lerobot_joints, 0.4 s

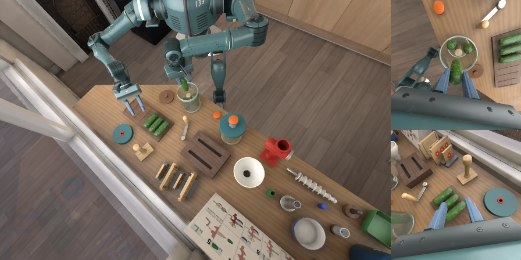R joints 56 62 -51 113 -117 63 23, 544 -243 142, 64 28 -72, 41 -91 1, 44. L joints 105 12 -90 90 -70 93 102, 412 -17 197, -8 -2 -100, 41 -91 -1, 28. Torso joints 407. Base. Camera 905 170 885, -33 -15 -93, -7 99 -14
{"right_j1.pos": 56.2, "right_j2.pos": 61.7, "right_j3.pos": -50.7, "right_j4.pos": 113.4, "right_j5.pos": -117.2, "right_j6.pos": 62.6, "right_j7.pos": 22.6, "right_grip.pos": 40, "left_j1.pos": 105.1, "left_j2.pos": 12.4, "left_j3.pos": -90.1, "left_j4.pos": 89.6, "left_j5.pos": -70.3, "left_j6.pos": 92.9, "left_j7.pos": 101.9, "left_grip.pos": 26, "t1.pos": 407.4, "forward.pos": 0.0, "left.pos": 0.0, "turn_left.pos": 0.0}

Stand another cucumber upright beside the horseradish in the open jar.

{"right_j1.pos": 56.2, "right_j2.pos": 61.7, "right_j3.pos": -50.7, "right_j4.pos": 113.4, "right_j5.pos": -117.2, "right_j6.pos": 62.6, "right_j7.pos": 22.6, "right_grip.pos": 40, "left_j1.pos": 100.2, "left_j2.pos": 12.9, "left_j3.pos": -93.8, "left_j4.pos": 92.1, "left_j5.pos": -75.1, "left_j6.pos": 87.7, "left_j7.pos": 102.7, "left_grip.pos": 23, "t1.pos": 407.4, "forward.pos": 0.2, "left.pos": 0.0, "turn_left.pos": 0.0}
